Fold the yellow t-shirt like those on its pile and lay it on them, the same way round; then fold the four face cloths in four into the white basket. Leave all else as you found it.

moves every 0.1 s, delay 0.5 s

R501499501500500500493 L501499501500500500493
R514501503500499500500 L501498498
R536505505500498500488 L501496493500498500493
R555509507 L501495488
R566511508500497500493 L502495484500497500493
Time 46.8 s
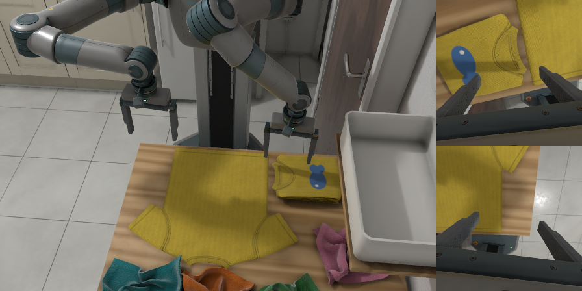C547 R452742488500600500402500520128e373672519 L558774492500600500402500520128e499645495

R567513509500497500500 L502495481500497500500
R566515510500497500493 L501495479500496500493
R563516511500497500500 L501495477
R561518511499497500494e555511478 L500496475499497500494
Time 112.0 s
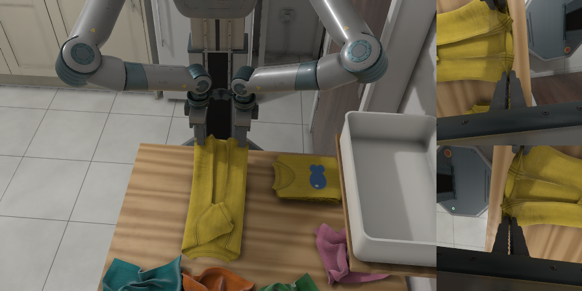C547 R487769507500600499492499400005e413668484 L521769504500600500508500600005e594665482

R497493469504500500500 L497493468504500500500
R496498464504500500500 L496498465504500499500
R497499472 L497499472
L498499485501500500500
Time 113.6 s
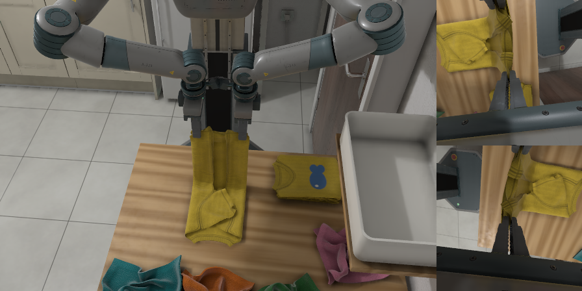C547 R485744490500600505492505400005e406646483 L520744487500600506508494600005e598643481

R497527469505500500500 L497528469505500500500
R497529469505500499500 L497529469505500500500
R496532467505500499500 L497531467505500500500
R496535463505500499500 L496535463504500499500
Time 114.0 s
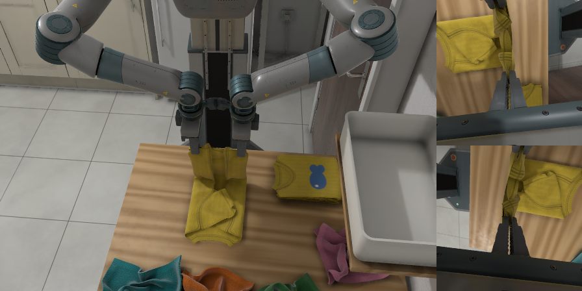C547 R484751477501599511492511401005e406651483 L519751474501599511508489599005e594647480

R495539459505500500500 L496538459504500499500
R495540457505500500500 L495540458505500499500
R495539458504500500500 L496540458505500500500e446541502
R496536461503500499500 L496537461504500500500
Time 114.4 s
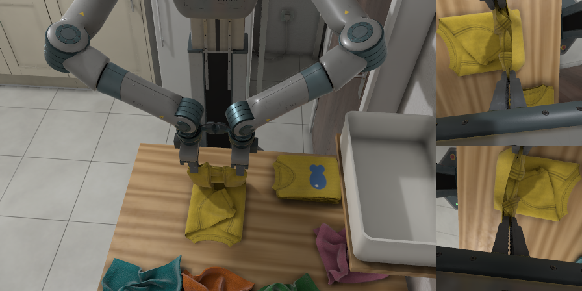C547 R483760466501599517492517402005e410658483 L518760464501599517508483598004e588655479

R496533465503500500500 L497533465503500500500
R497526472502500500500 L497526472
R498521479 L498520478501500499500
R498516483501500500500 L498516483501500499500
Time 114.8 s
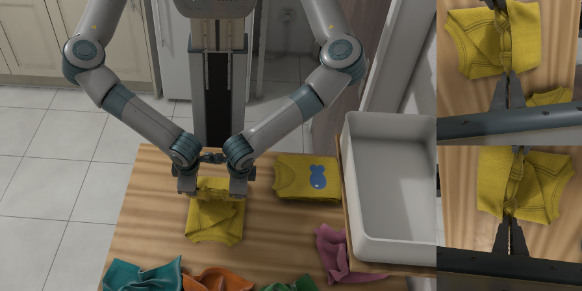C547 R482772453502597524492524403004e419669483 L517772451502597523508477597004e578666478

R499511490 L499510490
R499505496
hold
hold
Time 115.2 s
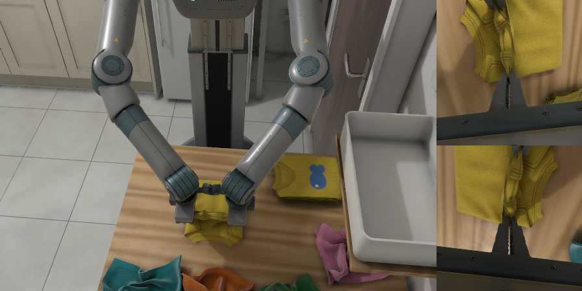C547 R481783441502596528492529404004e435680484 L516784438501596529508471595004e560678480

hold
hold
hold
hold
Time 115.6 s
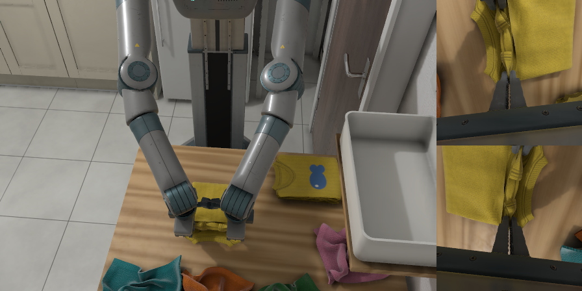C547 R481788436503595530492530405004e449686487 L515788433502595530508470595004e544685484

R499497504
R499497505
hold
R499497504
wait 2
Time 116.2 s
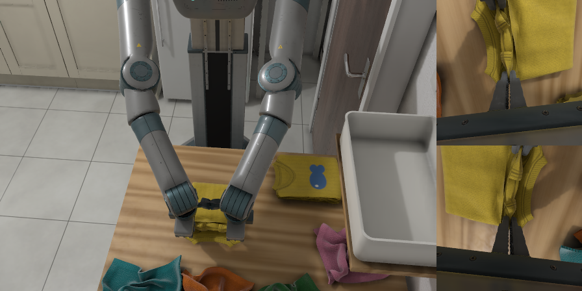C547 R481788436502596529492529405004e450686487 L515788433502596530508470595004e543685484

hold
R499498503499500500510 L501498503499500500510
R499498502498500500522 L501498502498500500522
R499498501497500500500 L500498501497500500500
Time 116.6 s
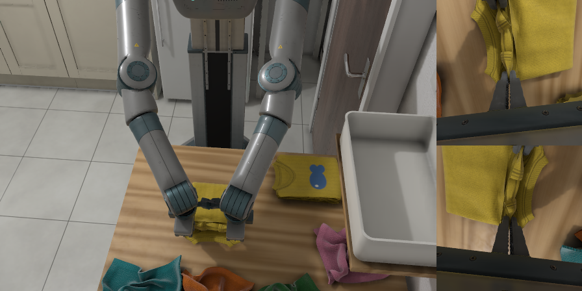C547 R481788436502596529492529405004e448685487 L515788433502596530508470595004e543685484

R499498499496500501500 L500498499496500501500
R499498491494500501500 L499498492494500501500
R498498484491500501504 L499498485491500501504
R498498478489500501500 L498497479489500501500
R497497476488500501505e499493498 L498496477488500501505
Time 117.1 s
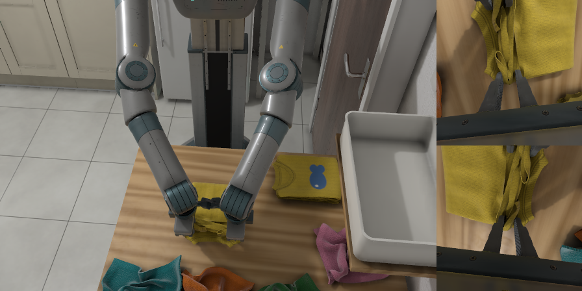C547 R481788436502596528492529405026e446685487 L516788433502596529508471595026e544685484

R498491482488500501500e489487495 L499491482488500501500
R498484488488500501505e477480493 L500485488488500501505
R499474495489500501500e467473492 L500475495488500501500e536470488
R500468499489500500500e467470492 L499468499489500502500e537466488
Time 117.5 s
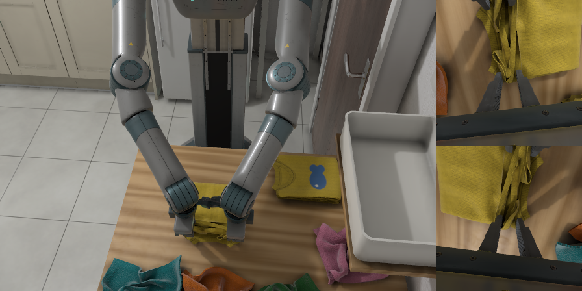C547 R481788433502597523492523403030e443684486 L515788430502597523508477597030e549683483

R500473501 L500473501
R500484502496500500500
L500494503
L500498502500500500500
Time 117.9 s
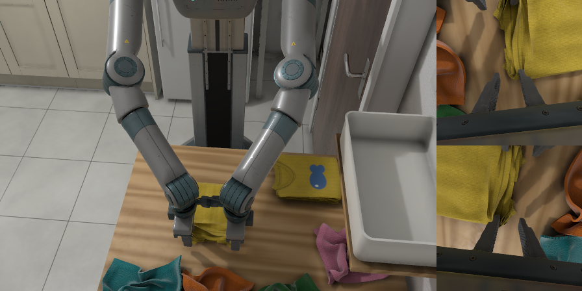C547 R480786426500600510492510401040e439679484 L515787423501599510508490599040e555679481

L500498501
hold
hold
L500498502
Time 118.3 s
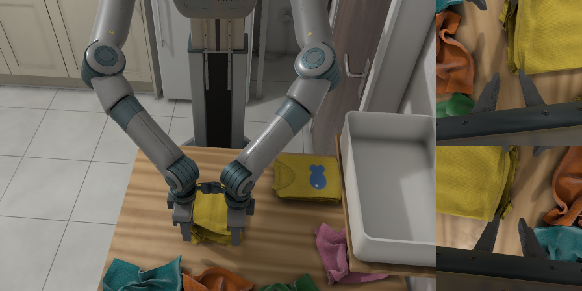C547 R480778426500600500492500400040e429670482 L515779422500600500508500600040e565670478

R500499500 L500498503
hold
R500499500 L501498502
hold
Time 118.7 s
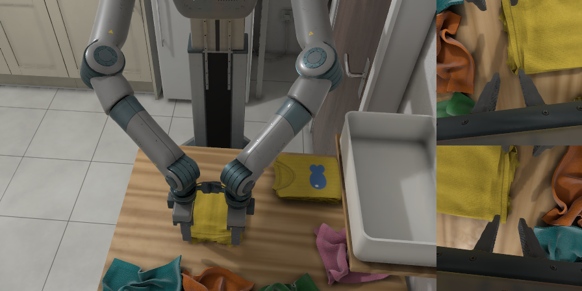C547 R480778425500600500492500400040e429670482 L515778422500600500508500600040e566669478

hold
hold
R503499503 L507480500500497500500
R506499505 L515461498500493500500
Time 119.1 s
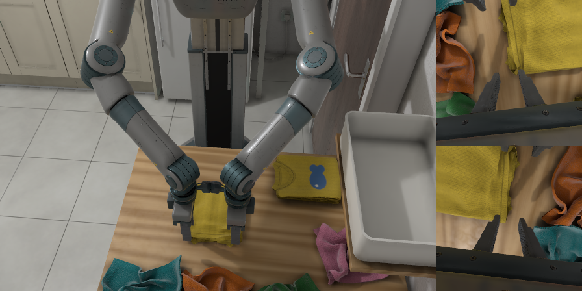C547 R480778425500600500492500400040e429670482 L515778422500600500508500600040e566669478

R510500506 L521444496500491500500e527463495
R512500507 L522439497500490500500e527459496
R514501507 L520438498500490500500e525459498
R515502506 L517438498500489500500e521462499
